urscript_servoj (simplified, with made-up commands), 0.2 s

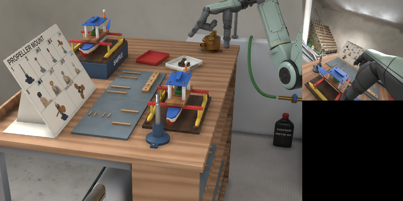R joints 41 14 128 63 -110 -23, 498 -99 265, 17 38 -91, 86 40 33, 81, tips 19 -13 147, 20 121 150, 8 52 90, -14 48 80. Torso joints 676. Base. Camera -31 1499 804, 39 -82 -42, -91 -42 -1
servoj([0.7242, 0.2457, 2.2278, 1.0929, -1.9124, -0.4008])
rq_move(77)
set_thumb([0.019, -0.013, 0.147])
set_index([0.020, 0.121, 0.150])
set_middle([0.008, 0.052, 0.090])
set_ring([-0.014, 0.048, 0.080])
set_torso([0.676])
set_base([0.000, 0.000, 0.0000])

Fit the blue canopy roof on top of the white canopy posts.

halt
